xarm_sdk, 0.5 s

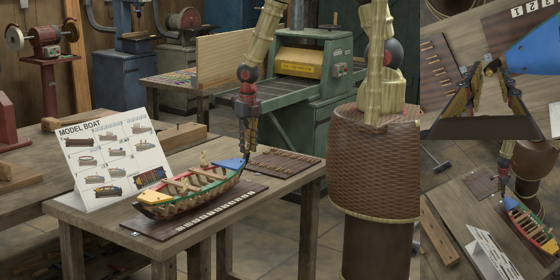R 464 183 132, 0 0 -100, 24 97 0, 28. Camera -837 1945 828, 62 -73 -29, -77 -64 0
arm.set_servo_cartesian([463.7, 183.2, 132.1, -179.8, -0.1, 165.9])
arm.set_gripper_position(182)

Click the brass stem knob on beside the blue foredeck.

arm.set_servo_cartesian([463.0, 182.9, 185.2, -179.8, 0.0, 165.9])
